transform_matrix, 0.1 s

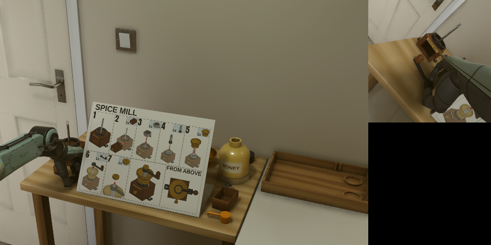R 628 69 2, 8 -19 -98, 95 30 2, 11, tips 23 34 129, 26 75 131, 8 53 84, -13 49 75. Base. Camera -384 -839 848, 81 40 -43, 45 -89 2
matrix: -0.292 0.953 0.082 0.628 0.934 0.303 -0.189 0.069 -0.205 0.021 -0.979 0.002; gripper: 0.011; thumb: 0.023 0.034 0.129; index: 0.026 0.075 0.131; middle: 0.008 0.053 0.084; ring: -0.013 0.049 0.075
base: 0.000 0.000 0.000

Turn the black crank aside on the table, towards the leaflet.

matrix: -0.187 0.981 0.056 0.619 0.961 0.195 -0.196 0.084 -0.204 0.017 -0.979 0.026; gripper: 0.000; thumb: 0.024 0.052 0.122; index: 0.028 0.058 0.122; middle: 0.008 0.053 0.080; ring: -0.013 0.049 0.072
